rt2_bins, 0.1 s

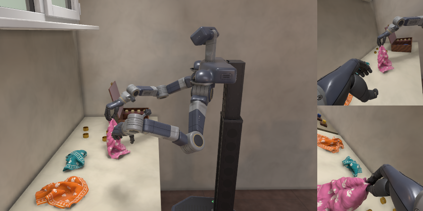R 640 70 1004, 22 14 -97, 82 51 26, 0, tips 14 40 125, 22 51 126, 6 51 126, -13 47 122, -28 49 109. L 446 411 1042, -2 -48 -87, -82 51 -26, 50, tips 15 -14 124, 21 -79 125, 4 -79 125, -12 -80 121, -28 -82 109. Base. Camera 164 1476 1542, 11 -95 -29, -99 -12 0

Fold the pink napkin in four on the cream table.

0 125 132 142 133 123 128 255 128 128 128 128 128 128 128 128 128 128 128 128 128 128 128 128 128 128 128 128 128 121 128 128 128 128 128 128 128 128 128 128 128 128 128 128 128 128 128 128
